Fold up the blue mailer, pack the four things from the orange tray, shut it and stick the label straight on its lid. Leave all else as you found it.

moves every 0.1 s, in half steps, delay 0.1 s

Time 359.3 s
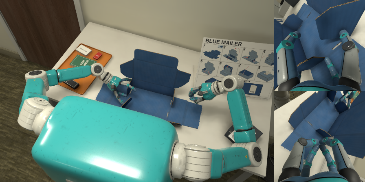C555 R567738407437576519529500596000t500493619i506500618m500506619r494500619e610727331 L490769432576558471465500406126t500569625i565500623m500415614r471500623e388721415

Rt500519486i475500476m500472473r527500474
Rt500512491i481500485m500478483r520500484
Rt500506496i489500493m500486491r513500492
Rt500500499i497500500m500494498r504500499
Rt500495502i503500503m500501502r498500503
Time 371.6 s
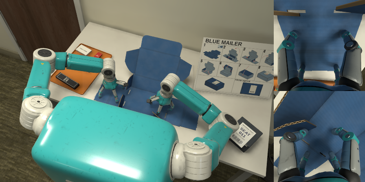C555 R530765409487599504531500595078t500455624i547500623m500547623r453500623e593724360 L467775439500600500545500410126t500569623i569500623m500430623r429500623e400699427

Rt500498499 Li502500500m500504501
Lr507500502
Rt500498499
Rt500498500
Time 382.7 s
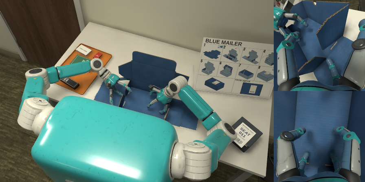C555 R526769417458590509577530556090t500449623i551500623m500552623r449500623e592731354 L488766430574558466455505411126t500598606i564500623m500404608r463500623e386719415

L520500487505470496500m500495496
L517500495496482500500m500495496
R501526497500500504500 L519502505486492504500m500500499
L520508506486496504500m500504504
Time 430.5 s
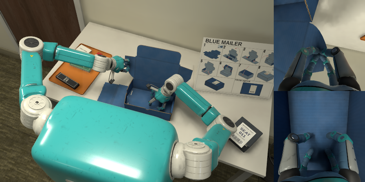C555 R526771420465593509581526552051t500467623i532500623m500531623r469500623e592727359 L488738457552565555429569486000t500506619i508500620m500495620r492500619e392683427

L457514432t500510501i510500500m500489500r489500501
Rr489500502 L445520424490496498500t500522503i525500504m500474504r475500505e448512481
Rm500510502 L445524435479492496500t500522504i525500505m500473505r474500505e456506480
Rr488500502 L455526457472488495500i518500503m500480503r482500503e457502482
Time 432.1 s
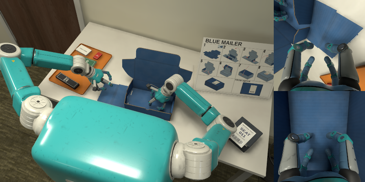C555 R526771420465593509581526553051t500467623i532500623m500532623r469500623e592727359 L461757439555583508458536417042t500527623i528500623m500472623r472500623e370682416

L477520502466486493500
Rm500513502r484500503 L479520503464486492500
Rm500514502r483500503 L479520503464486492500
L479520503466486493500
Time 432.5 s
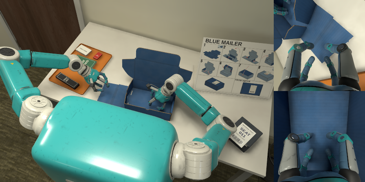C555 R526771420465593509581526553052t500467623i532500623m500532623r468500623e592727359 L457762440560580493469515406040t500527623i527500623m500473623r473500623e367687414

L478518501466486493500
L487512499478490494500
Rr483500503
Rm500513503 L501498502
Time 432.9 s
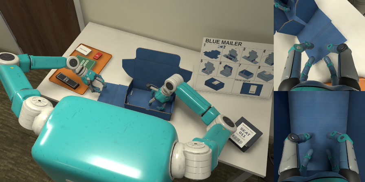C555 R526771420464593509581526553052t500467623i532500623m500533623r468500623e591727359 L454765440564575485476501403040t500526623i527500623m500473623r473500623e366691413

Rr482500503
hold
Rr482500502
L498506501
L496524502
L497534503
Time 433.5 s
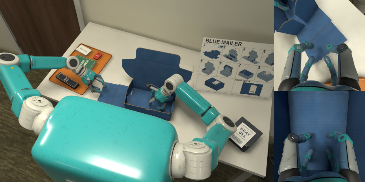C555 R526771420465593510581525553052t500467623i532500623m500533623r468500623e592727359 L453768440564575485476501403040t500526623i527500623m500473623r473500623e366693413

L499530503
Rr482500502 L501518502
L500508500
Rr481500502
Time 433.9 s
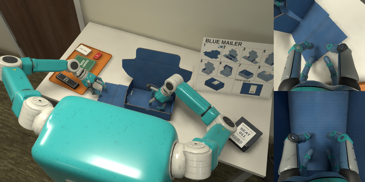C555 R526771420465593510581525553052t500467623i532500623m500533623r468500623e592727359 L453771440564576485476501403040t500526623i527500623m500473623r475500623e367696413

Rm500512502
hold
L504500498r497500500
L508498499r497500501e508492508
L512498497e510496509
L514498496r497500501
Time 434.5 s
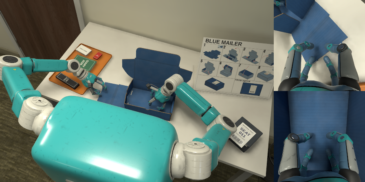C555 R526771420465593510581525553052t500467623i532500623m500533623r468500623e592727359 L454771440564576485476501403040t500526623i527500623m500473623r474500623e368695414

L515500495
L515500495r497500501
L517500495
Rr481500501
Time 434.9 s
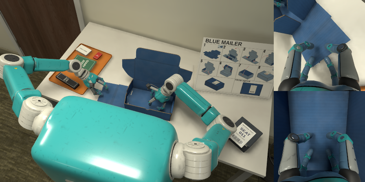C555 R526771420465593510581525553053t500467623i532500623m500534623r467500623e592727359 L456771440563576485476501403040t500526623i527500623m500473623r471500623e369694415

Lr501500501
Lr502500501
Rm500510502 Lr503500501
Rr483500502
Rm500509501r484500502 Lr504500501
hold
L511500495r504500501
Rm500508502r485500502 L513496494r504500501
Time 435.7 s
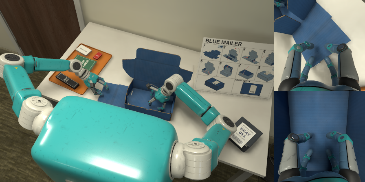C555 R526771420465593510581525553054t500467623i532500623m500535623r465500623e592727359 L456771440563576485476501403040t500526623i527500623m500473623r471500623e369694415

L513492494r505500500
Rm500507502r485500503 L511490495r507500499
Rr486500503 L511490495r509500498
L509488496r511500498
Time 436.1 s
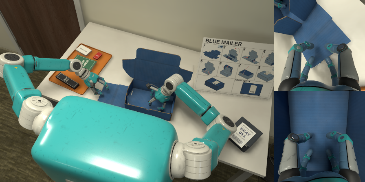C555 R526771420465593509581525553054t500467623i532500623m500534623r465500623e592727359 L456770439563576485476501403040t500526623i527500623m500473623r467500625e369693415

Rm500506502 L509488496r513500497
Rr487500503 L510488498r514500497
L512488497r515500496
L513488494r516500496
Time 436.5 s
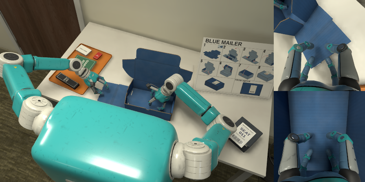C555 R526771420465593509581525553054t500467623i532500623m500534623r466500623e592727359 L456768439563576485476501403040t500526623i527500623m500473623r467500625e369692415

Rm500505502r488500503 L513488494r517500495
L514488496r518500495
L515486495r518500495
Rm500504501r489500502 L515484495r517500495
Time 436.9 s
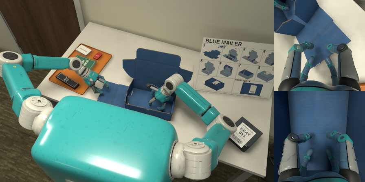C555 R526771420465593509581525553054t500467623i532500623m500534624r466500624e592727359 L457766439563576485476501403040t500526623i527500623m500473623r471500623e368691415

L517484495r515500496
L519484494
Rr490500502 L521482493r510500498
Rm500503501 L523484492r507500499
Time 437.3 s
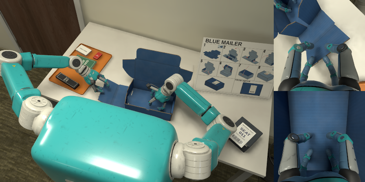C555 R526771420465593509581525552054t500467623i532500623m500534624r466500623e592727359 L458763439563576485476501403040t500526623i527500623m500473623r480500620e369689415

L525484491497502499500r503500501
Rr491500503 L523486492r498500503
Rm500502501 L521488493r494500504
L519488494r491500505
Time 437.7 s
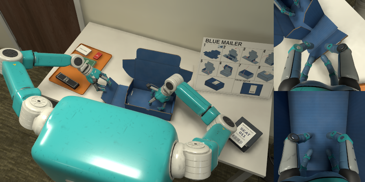C555 R526771420465593509581525553054t500467623i532500623m500534624r466500623e592727359 L462759438563576484475500403040t500526623i527500623m500473623r485500619e370688417

L518486496r492500503
Rr492500502 L520486496r493500502
Rm500501500 L522488495r495500501
L524488494
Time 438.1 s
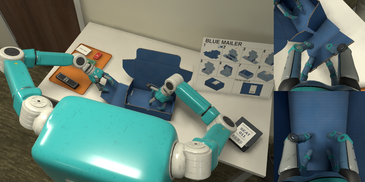C555 R526771420465593509581526553054t500467623i532500623m500534623r466500623e592727359 L466757436563576484475500403040t500526623i527500623m500473623r472500624e372687418

Rr493500502 L520490496
Rm500500501 Lr501500499
Lr503500499
Rr494500503 Lr504500498
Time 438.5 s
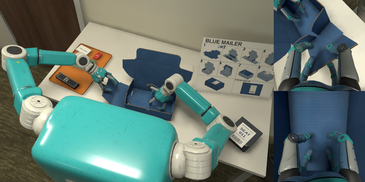C555 R526771420465593509581526553054t500467623i532500623m500534623r466500623e591727359 L469756436563576484475500403040t500526623i527500623m500473623r470500624e374687419

Rm500499501
L502502499r505500498
L504506500e506500504
Rm500499500r495500502 L504514500r504500499e506502504
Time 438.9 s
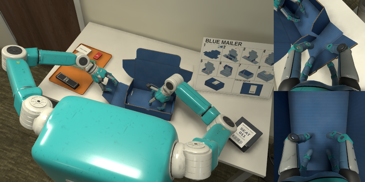C555 R526771420465593509581526553053t500467623i532500623m500534623r466500623e592727359 L469756436563576484475500403040t500527623i527500623m500473623r472500623e374687419

L499522503
Rm500499500 L495532502r504500499
L498534501r504500500
L510516498501500502500
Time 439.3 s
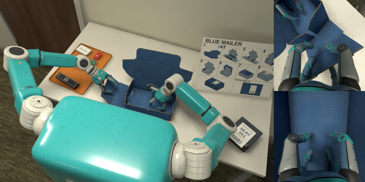C555 R526771420465593509581526553052t500467623i532500623m500533623r466500623e592727359 L469762436563576484475500403040t500527623i527500623m500473623r473500623e375690420

L522476495503500507500
Rr495500503 L532446493505500515500
L539444489507500525500r503500499
L543454488508500534500
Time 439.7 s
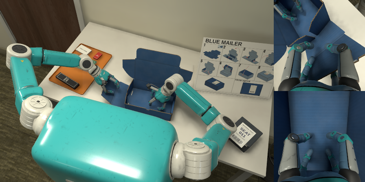C555 R526771419465593509581526552052t500467623i532500623m500532623r467500623e592727359 L475755434555583486475500403040t500527623i527500623m500473623r473500624e382682424

L543466488509500535500e582436527
L542474490509500535500
L540478491510500537500
L540482491509500535500
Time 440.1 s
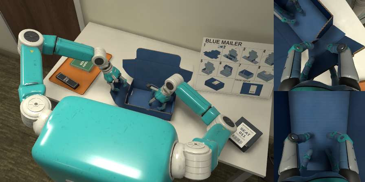C555 R526771419465593508581526552052t500467623i532500623m500532623r467500623e592727359 L483750432531595492475500403040t500527623i527500623m500473623r474500623e401670429

L542484490509500535500
Rm500501501 L534486492508498529500
L517492495r502500499
L504498498502500504500
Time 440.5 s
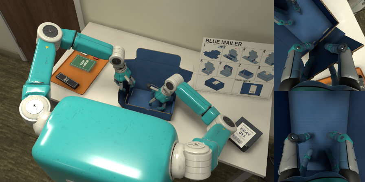C555 R526771419465593508581526552051t500467623i532500623m500532623r467500623e592727359 L489747431512599497476500403040t500527623i527500623m500473623r474500623e417665429

hold
L501498502
Rr495500502
Rm500502500
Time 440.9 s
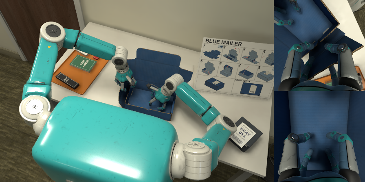C555 R526771419465593509581526552051t500467623i532500623m500532623r467500623e592727359 L489748431512599498475501403040t500527623i527500623m500473623r474500623e417665429

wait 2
Rm500502501
L488490503497500493500
Rm500503501 L465472509495500478500r501500500
Rr495500503 L445458513493500468500
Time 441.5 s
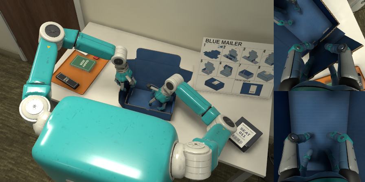C555 R526771419465593508581526552051t500467623i532500623m500532623r467500623e592727359 L486745432519598496476501403040t500527623i527500623m500473623r474500623e409665429

L436452517491500465500e372498478
L436460517487498466500e377504469
L440472518484494468500e398514466
L449488518482486473500r499500500e416528469
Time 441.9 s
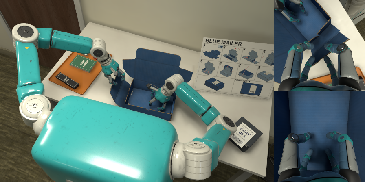C555 R526771419465593508581526553052t500467623i532500623m500532623r467500623e592727359 L474737434540591490477499403040t500527623i527500623m500473623r474500623e384666423

L459500520481480478500r499500500e436532474
Rm500503502 L464510518479478481500e451528478
Rm500504502 L466514517477478482500
L468514516477476482500
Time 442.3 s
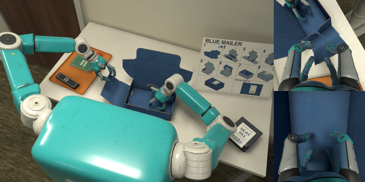C555 R526771419465593508581526553051t500467623i532500623m500532623r467500623e591726359 L466737438557581484490488401040t500527623i527500623m500473623r473500623e372672417

L468518512476476484500
Rm500504501 L469522509475476487500
L471526508474476490500
L474530505474476490500
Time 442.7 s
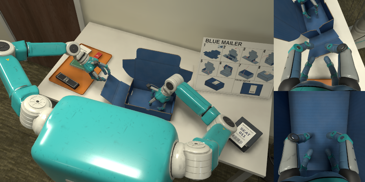C555 R526771419465593509581526553051t500467623i532500623m500532623r467500623e591726359 L459742440568571482506470405040t500527623i527500623m500473623r473500623e366678413

Rm500505501 L475532502473476492500
L474534501472478495500
L474536501472478495500
L480530500476482495500
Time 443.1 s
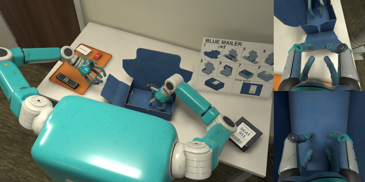C555 R526771419465593509581526553051t500467623i532500623m500532623r467500623e591726359 L453750440576562481521448417040t500527623i527500623m500473623r473500623e362685410

L489514500
hold
hold
L500498500500498500500
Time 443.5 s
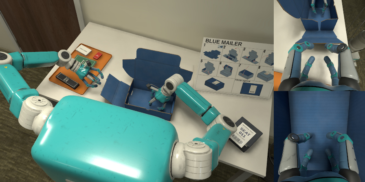C555 R526771419465593509581526553051t500467623i532500623m500532623r467500623e591726359 L451752440577560480523444420040t500527623i527500623m500473623r473500623e361686410

Rm500506501
L504516500498500495500
L511550500495502483500e502582490
L516574497494502476500e507618482
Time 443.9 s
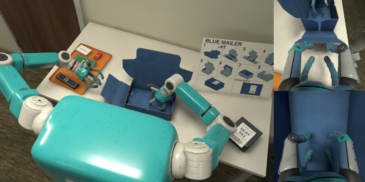C555 R526771419465593508581526553052t500467623i532500623m500532623r467500623e591727359 L453759440582553479519440422040t500527623i527500623m500473623r473500623e362694409

Rr494500502 L514572496496500480500e513608479
L526550495498498490500e518580486
L551524486498500496500e523550498
L569504483e530524513
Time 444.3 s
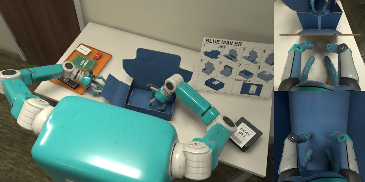C555 R526771419465593509581526553052t500467623i532500623m500532623r467500623e592727359 L459768438585547478515438423040t500527623i527500623m500473623r473500623e365712406

L575496482e534510522
Rm500507502 L570492480
L561482484
L549470487
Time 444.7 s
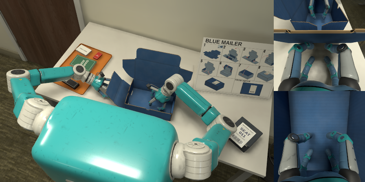C555 R526771419465593509581526553052t500467623i532500623m500532623r467500623e592727359 L475765434585547478514438423040t500527623i526500623m500473623r473500623e372713411

L539462489
Rr494500503 L537458490501500502500
L541462489502500504500
L545470489502500510500
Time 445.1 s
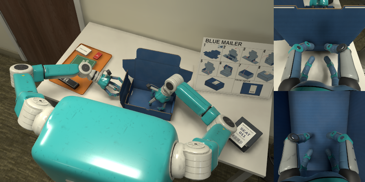C555 R526771419465593509581526553052t500467623i532500623m500532623r467500623e592727359 L482758432585548478515439423039t500525623i526500623m500473623r473500623e376708415

L549478487504500520500t500502500
L545484489508500527500e562410551
Rm500508502 L534490492508500534500e568400546
L524496494510500537500t500502501e573400538
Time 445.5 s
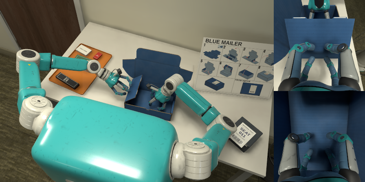C555 R526771419465593509581526553052t500467623i532500623m500532623r467500623e592727359 L491755430573566482528448420040t500527622i523500621m500473623r473500623e387691425

L520502496510500537500i505500502e583406529
L515504500508500538500t500501501i506500502
L514504502508500538500i507500503
L512506503509500531500i508500503
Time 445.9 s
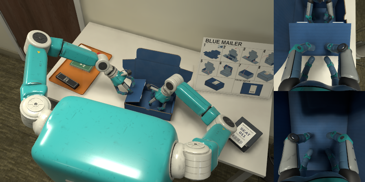C555 R526771419465593509581525553052t500467623i532500623m500532623r467500623e592727359 L493755430552584487540462417042t500528624i523500622m500473623r472500623e404672429

L509506505505500517500t500499500
Li508500503
Li508500503r502500500
hold
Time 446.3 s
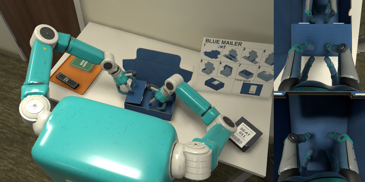C555 R526771419465593509581525553052t500467623i532500623m500532623r467500623e592727359 L494755431548587489542466416041t500527623i527500623m500473623r472500623e408669430

Rm500509501
R497514499t500503500i496500500m500501501r500500502 Lm500501501
R499492498t500504501i495500500m500496501r504500501 L506506504501500513500r503500500
R498464496t500504500i495500500m500496500r505500500 L510506507506500528500
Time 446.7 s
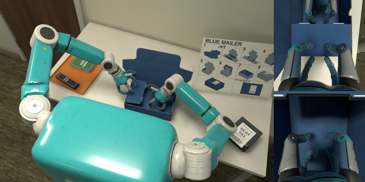C555 R526770419465593508581526553048t500470623i529500623m500532624r469500624e592727359 L494756431543590490544469416040t500527623i530500624m500473624r474500623e410668430

R500442496505498502500t500505500i495500500m500494499r507500499 L510508507509500535500i502500501m500501500
R499440492511492500500t500506500i495500500m500493499r507500499 L506508504509500535500r500500499
R497454488517482499500i495500500r506500500 L505510507510500537500i500500501r499500500
R497468488523476497500t500505500i495500500m500495500r505500500 L507514510508500538500i499500500m500500499
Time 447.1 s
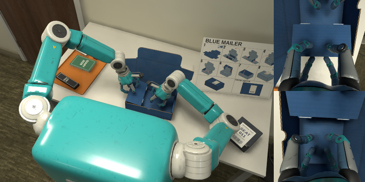C555 R526759417464592514576520562035t500476623i524500623m500525623r476500623e595723359 L496757433519598496549488414040t500527623i530500624m500474624r474500623e425663428

R496478486524474496500t500505500i495500500m500495500r505500500 L506522515508500534500i498500500
R496480486524474496500t500505500i495500500m500495500r506500500 L505530515507500530500e567520488
R496480486526474495500t500505500i494500500m500495500r505500500 L501538513504500520500i498500500e552524490
R498482486526474495500t500505500i494500500m500495500r506500500 L501542506502498510500i498500499e529530496
